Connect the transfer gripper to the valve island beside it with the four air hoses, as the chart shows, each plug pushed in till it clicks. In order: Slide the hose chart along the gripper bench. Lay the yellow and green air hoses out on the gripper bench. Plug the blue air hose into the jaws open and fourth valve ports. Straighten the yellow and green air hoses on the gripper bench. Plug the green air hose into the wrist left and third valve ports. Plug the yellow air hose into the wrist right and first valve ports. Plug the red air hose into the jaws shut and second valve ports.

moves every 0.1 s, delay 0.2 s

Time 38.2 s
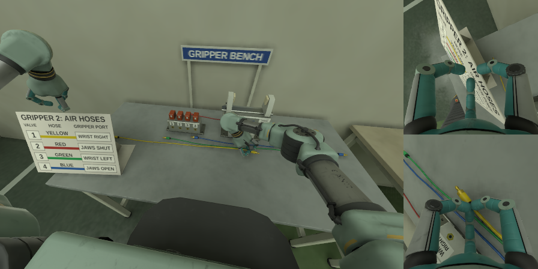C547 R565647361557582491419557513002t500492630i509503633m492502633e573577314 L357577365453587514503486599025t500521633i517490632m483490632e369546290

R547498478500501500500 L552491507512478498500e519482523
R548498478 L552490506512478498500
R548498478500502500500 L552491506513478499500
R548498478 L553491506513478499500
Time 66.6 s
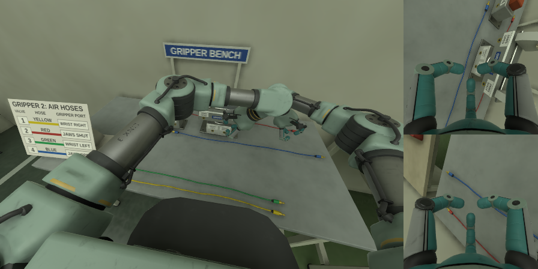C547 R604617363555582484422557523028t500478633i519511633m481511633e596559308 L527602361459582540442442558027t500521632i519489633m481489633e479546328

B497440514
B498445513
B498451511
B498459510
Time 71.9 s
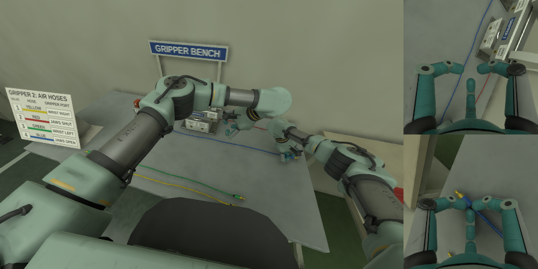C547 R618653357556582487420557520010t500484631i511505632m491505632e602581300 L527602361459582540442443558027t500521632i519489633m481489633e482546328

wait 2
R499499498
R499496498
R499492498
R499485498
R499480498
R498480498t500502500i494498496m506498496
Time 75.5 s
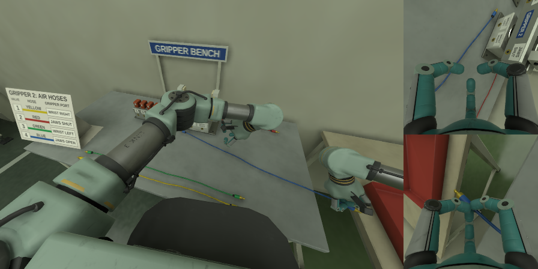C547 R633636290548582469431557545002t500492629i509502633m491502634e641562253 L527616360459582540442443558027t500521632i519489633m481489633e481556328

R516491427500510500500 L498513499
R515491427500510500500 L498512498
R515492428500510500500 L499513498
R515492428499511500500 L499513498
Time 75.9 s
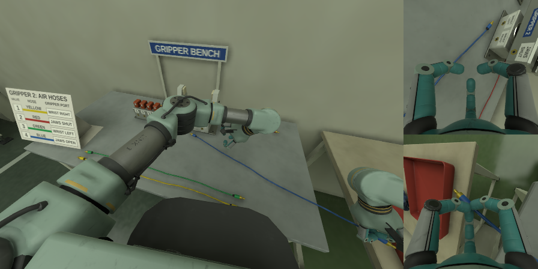C547 R639634266544582463437557552002t500492629i509502633m491502633e644558231 L527620361459582540442443558027t500521632i519489633m481489633e482560328

R515492429499511500500t500504498e488482433 L499513499
R515492431499510500500e483483435 L499512499e502517496
R512493440500509499500e481487443 L499511499e502515496
R509494452500507499500m516495489 L499508498
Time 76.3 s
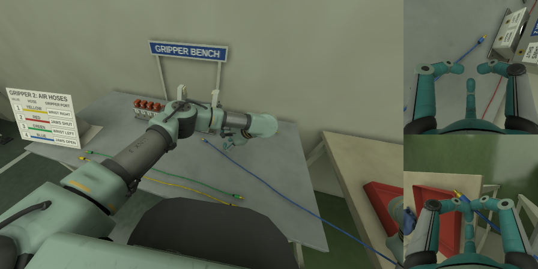C547 R644632244540582458443558559002t500492629i509502633m491502633e643551209 L527625361459582540442442558027t500521632i519489633m481489633e482564327

R505495468
L499501499
R501498493
hold
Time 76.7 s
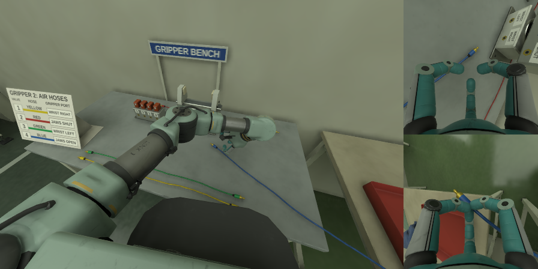C547 R648630227536582455449558564002t500492629i509502634m491502634e637548193 L527628361459582540442443558027t500521632i519489633m481489633e482567327

hold
hold
hold
R498498499
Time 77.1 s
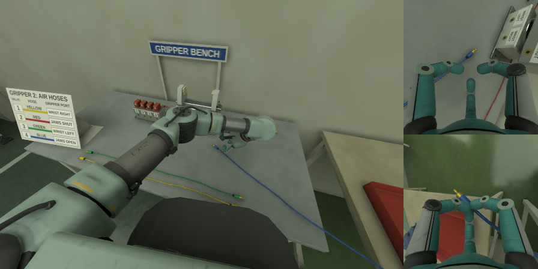C547 R649630225536581455449558564002t500492629i509502634m491502634e637547191 L527629361459582540442443558027t500521632i519489633m481489633e482567327

L498499499
L497499499
hold
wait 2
L497504502
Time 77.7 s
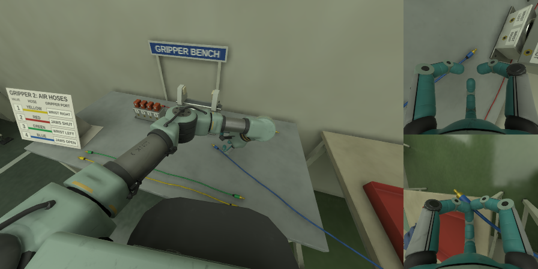C547 R649630225536581455449558564002t500492629i509502634m491502634e637547191 L527629361459582540442443558027t500521632i519489633m481489633e482567327

L495511505
L492522510
L490530514500499499500
L488536517
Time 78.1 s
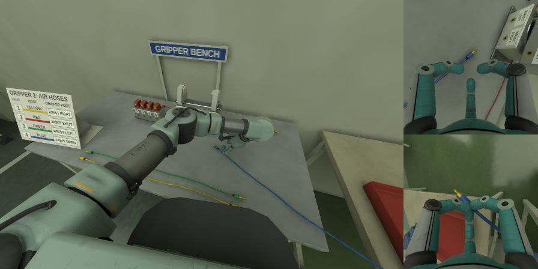C547 R649630225536581455449558564002t500492629i509502634m491502634e637547191 L526631362459582540442442558027t500521632i519489633m481489633e482569327

L488537518
L488536516
L490532514501499500500
L492526509
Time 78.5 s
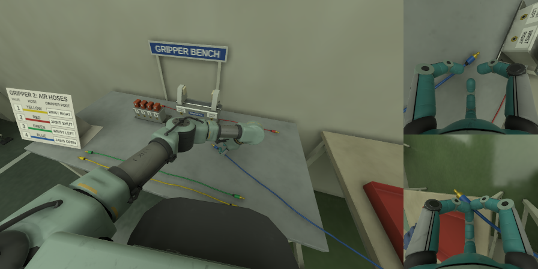C547 R649630225536581455449558564002t500492629i509502634m491502634e637547191 L523642367459582540441443557027t500521632i519489633m481489633e481577325

L494521505
L496514502
L497510500
L498505500
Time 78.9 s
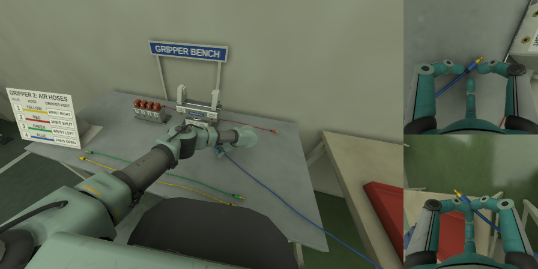C547 R649630225536581455449558564002t500492629i509502634m491502634e637547191 L521651371458582540441443556027t500521632i519489633m481489633e482583323

hold
L499500499
Lt500496500i497502500m504501500
Li496502500m504502500
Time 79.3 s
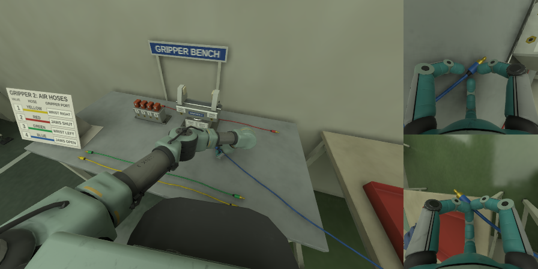C547 R649630225536581455449558564002t500492629i509502634m491502634e637547191 L520653371459582540441443556026t500521632i519490632m481490632e482584322

L498500499t500496500m504502500
L498500499t500496500i496502500m504502500
L498500499500500500500i496502500m504502500
Lt500501500i496502500m504502500
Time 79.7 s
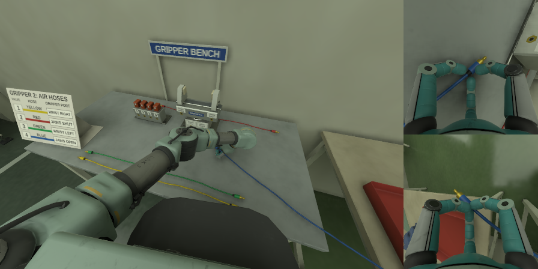C547 R649630225536581455449558564002t500492629i509502634m491502634e637547191 L521653371459582540441443557018t500517632i516492632m485492632e482584322

Li496502500m504502500
Li496502500m504502500
Li496502500m504502500
Lt500501501i500499500m502501500
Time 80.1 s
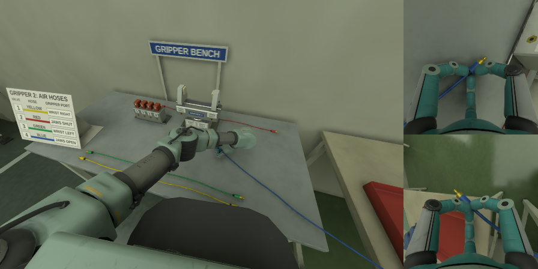C547 R649630225536581455449558564002t500492629i509502634m491502634e637547191 L521653371459582540441443557012t500517632i511494632m489494633e482584322

Lt500497499i495502497m505502497
Lt500496498m505502496
hold
Lt500497499
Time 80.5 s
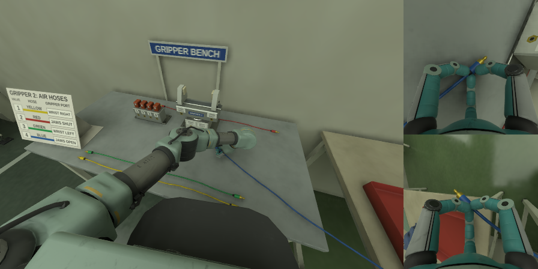C547 R649630225536581455449558564002t500492629i509502634m491502634e637547191 L521653371459582540441443557010t500517632i510495633m490495633e482584322

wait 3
L498500499
L498499499
L498496499
L498491499
L498485499
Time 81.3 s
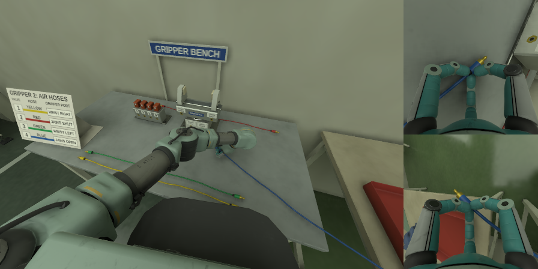C547 R649630225536581455449558564002t500492629i509502634m491502634e637547191 L521653371459582540441443557009t500515630i510495633m490495633e482584322

L498481499t500498500i494502497m506502497
L499481498i493502496m506503496
L499484499t500497499i493503495m507503495
Lt500497499i492503495m508504495
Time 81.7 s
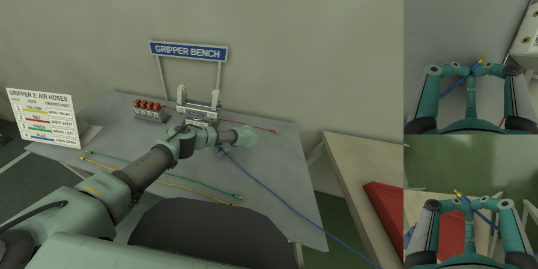C547 R649630225536581455449558564002t500492629i509502634m491502634e637547191 L520650371459582540441443557008t500514631i510496633m490496633e481583323

Lt500496499i491504494m509504494
Lt500496498i490504493m510504493
Li489505492m511505492
Lt500496498i488505492m512505492
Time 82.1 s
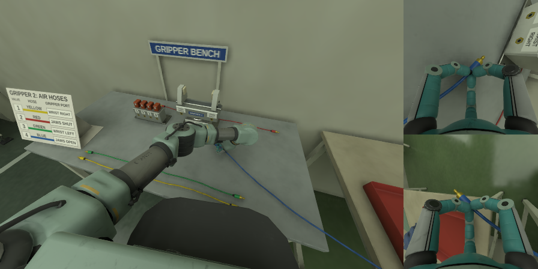C547 R649630225536581455449558564002t500492629i509502634m491502634e637547191 L520647371459582540441443557006t500512630i510496633m491496633e480581324

Lt500496499i488505491m512505491
Li487505491m513505491
Lt500497499i486505490m514505490
hold
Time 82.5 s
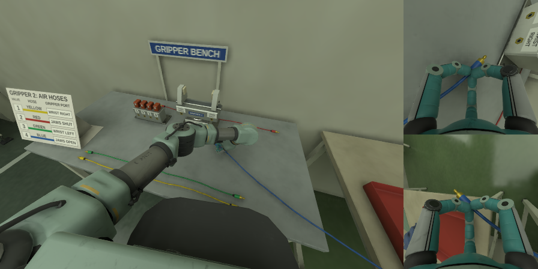C547 R649630225536581455449558564002t500492629i509502634m491502634e637547191 L520647371459582540441443557003t500509628i510498633m491498633e480581324

Lt500497499
hold
Lm515505490
hold
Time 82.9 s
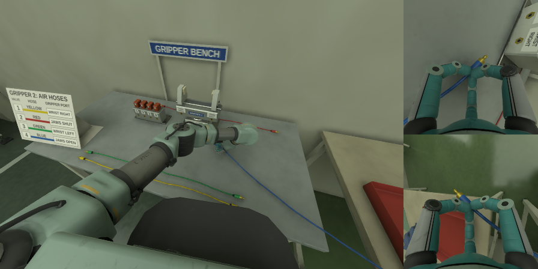C547 R649630225536581455449558564002t500492629i509502634m491502634e637547191 L520647371459582540441443557002t500508628i510498633m491498633e480581324

hold
R497495505500498500500 L493492498t500496499i485505490
R494491511500496500500 L486485496500499500500m515505489
R489483523500491500500 L475474494i485505489
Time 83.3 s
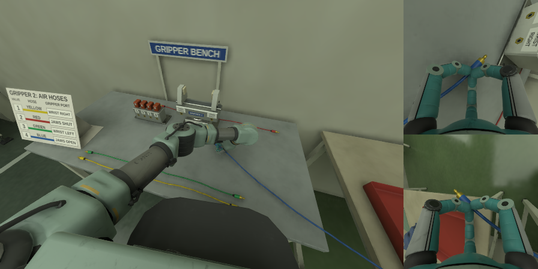C547 R649630225536581455449558564002t500492629i509502634m491502634e637547191 L520647371459582540441443557002t500508629i510498633m491498633e480581324

R484477532500488500500 L466465492500498499500t500496498
R480471540500485500500 L457456491500497500500
R478469544500483500500 L453451490500496500500
R478468546500482500500 L451449490499496500500
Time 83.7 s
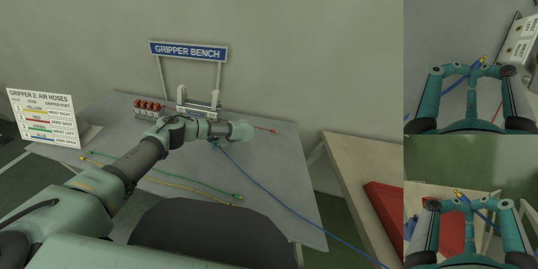C547 R645625233540582459443558558002t500492629i509502634m491502634e638547195 L513639369459582539440443556002t500508629i509498634m491498634e472577328

R478469547500481500500 L450450489499496500500
R478472549500481500500 L448455488499496501500
R477476550500481500500 L447461488499496501500
R479483545500483500500 L452472489499496501500
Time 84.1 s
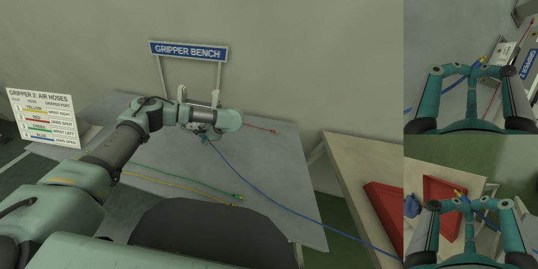C547 R639616248548582467433558546002t500492629i509502634m491502634e642547205 L498624366458582538437443553002t500508629i509498634m491498634e456564334

R482488538500485500500 L460482491
R485493531500488500500 L467489492500497500500
R486494527500489500500 L470492492500497500500
R484494532500487500500 L465491492500497500500
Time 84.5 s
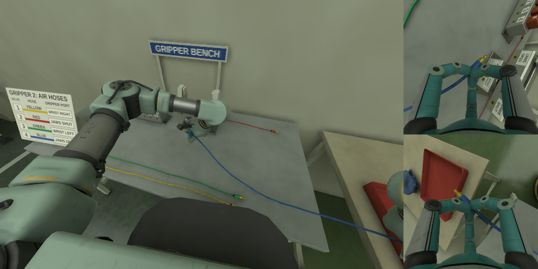C547 R633610262553582477425558532002t500492629i509502634m491502634e645552220 L484615363456582536436443552002t500508629i509498634m491498634e442552335

R480493543500483500500 L454490490499496500500
R475491554500479500500e497494562 L444488488499496500500e451491491
R472489561500477499500e494490567 L437487487500495500500
R471489562500476499500 L435488486500495501500
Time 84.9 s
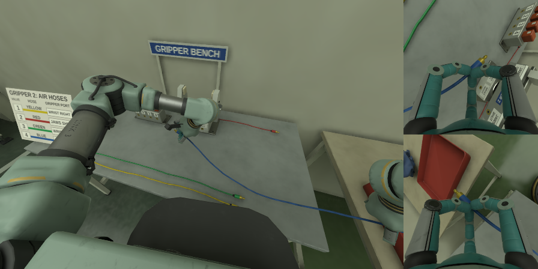C547 R628609274555582485421557521002t500492629i509502634m491502634e645555231 L472613360455582535434443549002t500508629i509498634m491498634e432548334

R471490562501476500500 L435487486500495501500
R472491561501476501500 L436486485500495501500
R472491561501476501500 L437486485500496500500
R473491560501476500500e483487547 L438486486500496500500e442501469
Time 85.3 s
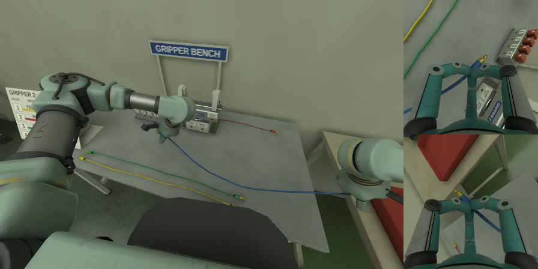C547 R620607294558582499418558499002t500492629i509502634m491502634e643552251 L452609355453582532432443546002t500508629i509498634m491498634e415545329

R473491558500477500500 L439488487499496500500e445504467
R476491552501479500500 L446489488499496500500
R481493540500484500500 L457491490
R488495526501489500500 L473493493500498500500
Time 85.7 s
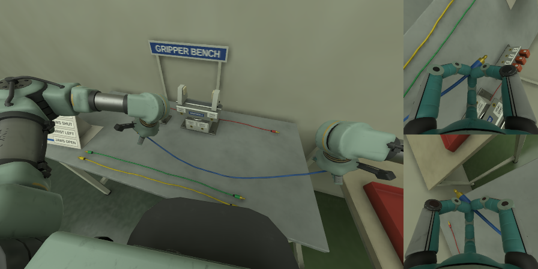C547 R611604314556582514421558479002t500492629i509502634m491502634e637551266 L433605351452582530430443543002t500508629i509498634m491498634e396543319

L487496496
hold
R500499500t500502500i488496492m512496492 L499498498500499501500
hold
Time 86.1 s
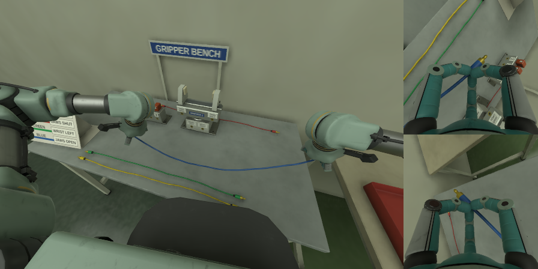C547 R607603323554582521424558469002t500492629i509502634m491502634e635551272 L424604349451583529429444542002t500508629i509498634m491498634e387544312

hold
L500499499
hold
hold
L501499499
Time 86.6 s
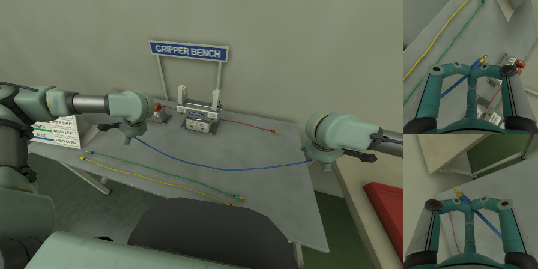C547 R607603323554582522424558469002t500492630i509502634m491502634e634552272 L424604349450582528429443541002t500508629i509498634m491498634e386543312

R500499499 L502499499
hold
R500499499 L501499499
hold
hold
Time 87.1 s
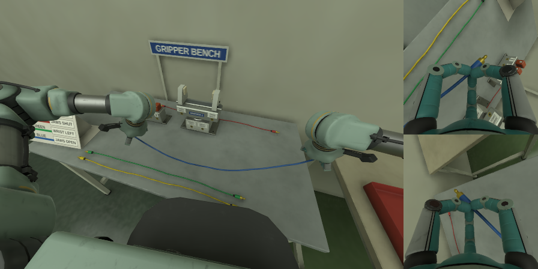C547 R607603323554582521424558469002t500492630i509502634m491502634e634552272 L424604349450582528429443541002t500508629i509498634m491498634e387543312

B500502500
B500508498
B501518496
B501529493
B501540492
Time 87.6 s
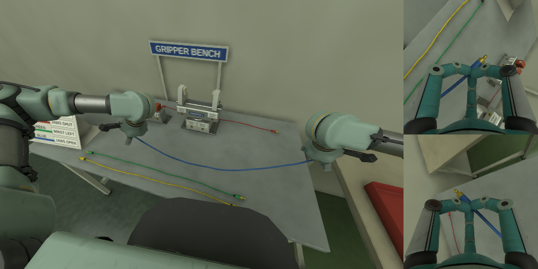C547 R607604323553582522424557469002t500492630i509502634m491502634e634552273 L424603349450582528429443541002t500508629i509498634m491498634e386543312

B501549490
B502556488
B503562486
B503567485
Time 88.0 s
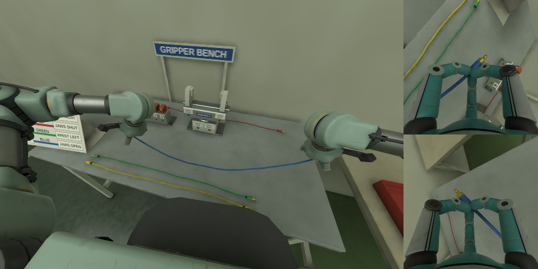C547 R606603323554582522424558469002t500492630i509502634m491502634e636551273 L423604349450582528429443541002t500508629i509498634m491498634e388544311

B503570484
B503571484
B503570485
B502568485
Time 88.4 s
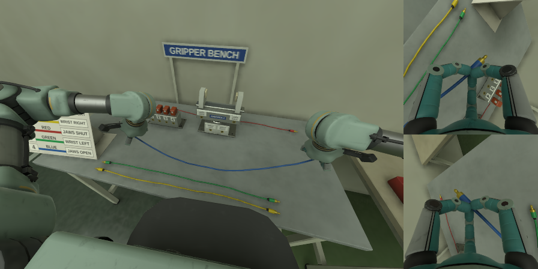C547 R607604323553582521424558469002t500492630i509502634m491502634e637552273 L424604349450582528429443541002t500508629i509498634m491498634e390543311

B502564486
B502559487
B502552489
B502543491
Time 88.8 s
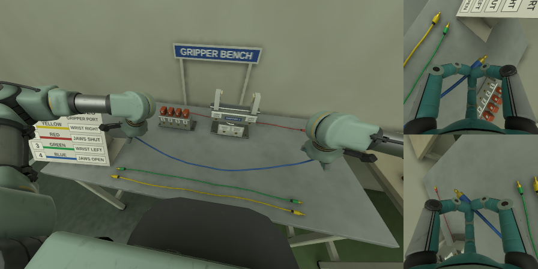C547 R607603323554582521424558469002t500492630i509502634m491502634e638552272 L424604349451582528429443541002t500508629i509498634m491498634e391543312

B501533493
R503500498500500501500 B501523495
B500513497
hold
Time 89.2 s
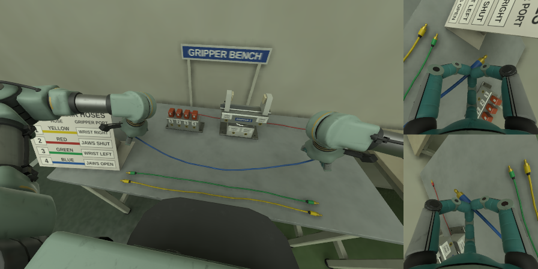C547 R608603323554581521425558469002t500492630i509502634m491502634e637552272 L425604349451582528429443541002t500508629i509498634m491498634e390543312

hold
hold
hold
R498498500
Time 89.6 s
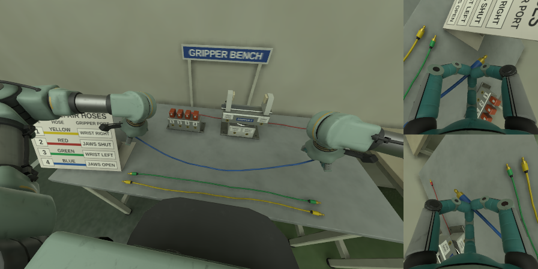C547 R607604323553582521424557469002t500492630i509502634m491502634e635552272 L424604349450582528429443541002t500508629i509498634m491498634e387543313

hold
hold
hold
hold
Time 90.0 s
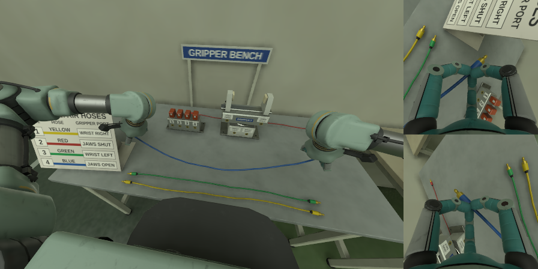C547 R607603323553582521424557469002t500492630i509502634m491502634e635552272 L424604349450582528429443541002t500508629i509498634m491498634e387543312

R496499501500498501500 L504498500499503500500
R490498505499495501500 L507499503499506499500
R481498512497490502500 L514499507497512498500
R472498518496485503500 L520499510496517498500
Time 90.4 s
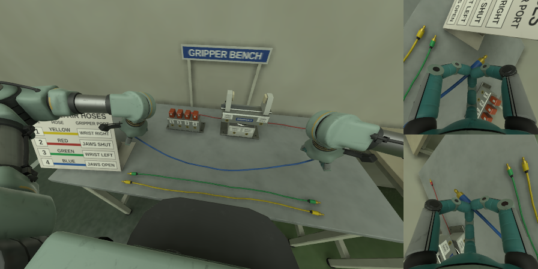C547 R607603323553582522424557469002t500492630i509502634m491502634e634552272 L425604349451582528429443542002t500508629i509498634m491498634e387543313

R463497523495482504500 L528497512495521497500
R455496526495480504500 L533495513494523497500
R448494527495479504500 L539493513494524497500
R442492528495478505500e468509540 L542492513494524497500
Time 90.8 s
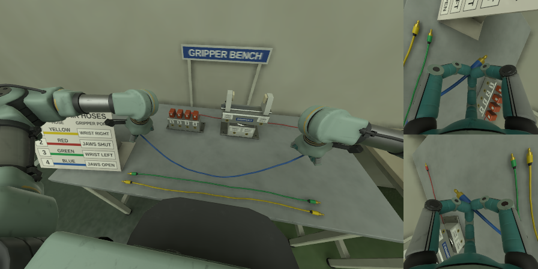C547 R598603329546585526428553455002t500492630i509502634m491502634e632553277 L431604353458585533437447557002t500508629i509498634m491498634e388546314

R438491529495478505500 L545491513494525497500
R437491530495479505500 L546491513494524497500
R436491530495479505500 L547491513494525496500e525514517
R436491530495479505500 L547491513494524496500e525517515
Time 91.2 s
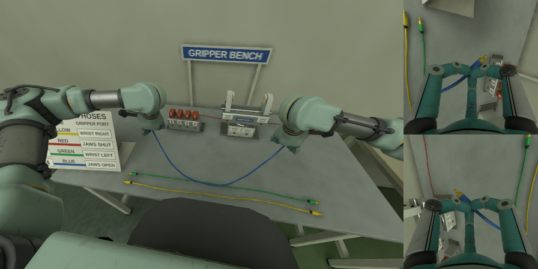C547 R579602339536588530439546436002t500492630i509502634m491502634e623555289 L445602358470588536453454575002t500508629i509498634m491498634e394549318

R436491529496478505500 L546491513494525496500
R436491529496478505500 L546490513494525497500
R436490529496479505500e450517531 L547490513494525497500
R437491530495479504500e447519529 L547491513495524497500
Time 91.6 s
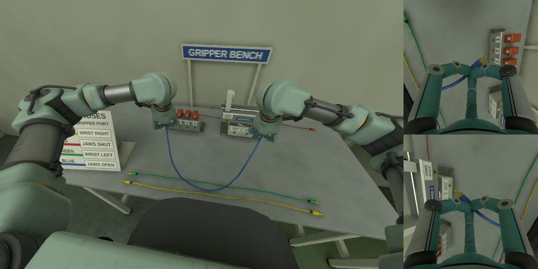C547 R558599349524592532454539420002t500492630i509502634m491502634e609557301 L461599363484592536474461588002t500508629i509498634m491498634e402552323

R441494529496480504500t500503499i486495490m514495490 L544496513496523496500
R447499528498481503500t500504498i485495489m515495489 L540503514497521497500
R461508525502485502500i484494488m516494488 L531519515501517497500
R474518522506489501500t500505498 L523535516506512498500
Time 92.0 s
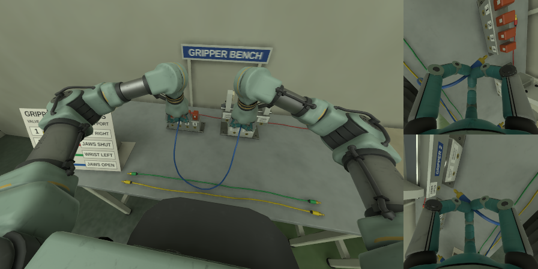C547 R538597358512594530472533410002t500492630i509502634m491502634e593561310 L475597367496594533497467594002t500508629i509498634m491498634e411556327

R488527520510493499500 L513551516510508498500
R497534518513496499500e484559489 L508561516513505498500
R502537517515497498500e488561484 L504567516514503497500
R503538516515498498500e489558481 L503569517515502497500
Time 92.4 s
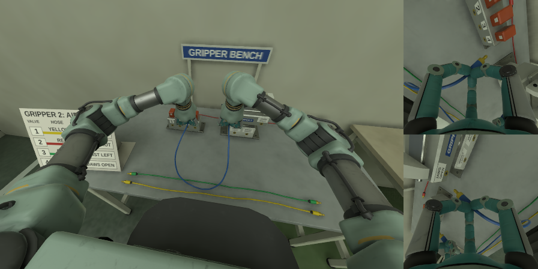C547 R529603366508593537483538409002t500492630i509502634m491502635e583572313 L483609373503593538510462592002t500508629i509498634m491498634e417568328

R504537516515498498500 L502568516515502497500
R503534515514498498500 L502564515514502498500
R503528512511498498500 L502552512512502499500
R502520509509499498500 L502538509509502499500
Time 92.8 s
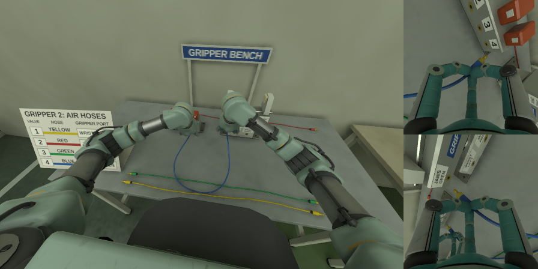C547 R530616372508586551486552415002t500492630i509502635m491502635e580590307 L484631379507586551511449585002t500508629i509498634m491498634e417589321

R502511505 L502521505
hold
hold
L500499499
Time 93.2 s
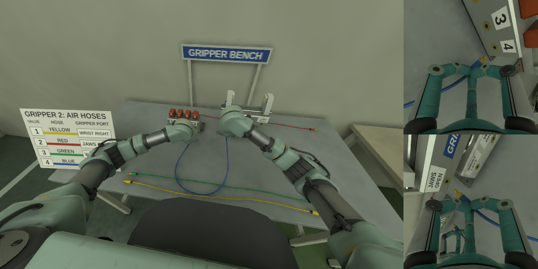C547 R530622376509580559488559420002t500492630i509502635m491502635e580597303 L484643383508581558512441580002t500508629i509498634m491498634e417598316

hold
hold
hold
hold
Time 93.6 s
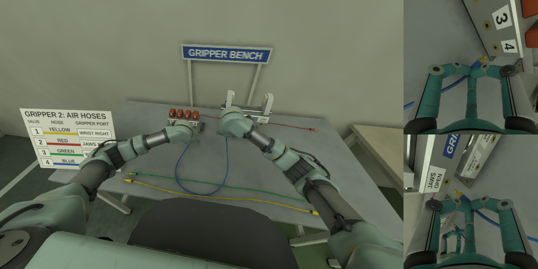C547 R530623376509580559488560421002t500492630i509502635m491502635e580598303 L485644383509580559512441580002t500508629i509498634m491498634e417599316

hold
hold
R501499502 L501498502
R501499507 L502498507501500500500
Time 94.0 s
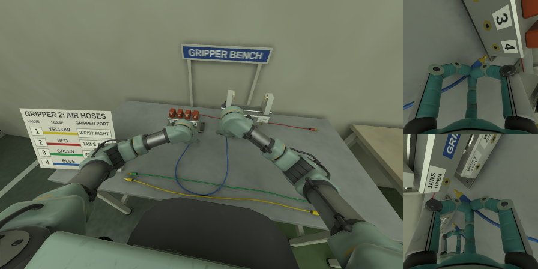C547 R530623376509580559488560421002t500492630i509502635m491502635e580598303 L485644383509580559512441580002t500508629i509498634m491498634e417599316

R502499512 L503499512
R502499515499501500500 L504499515502499500500
R503499514 L503499515
R502499512 L503498512
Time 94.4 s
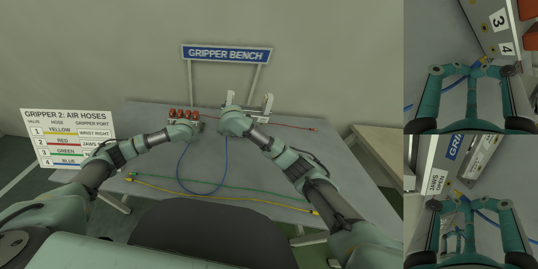C547 R531623379509580559488560421002t500492630i509502635m491502635e579597304 L485644386509580559512440579002t500508629i509498634m491498634e418599317

R502498509 L502498509
R501498508 L502498507
R502498507 L502498507
R502498507 L502498508
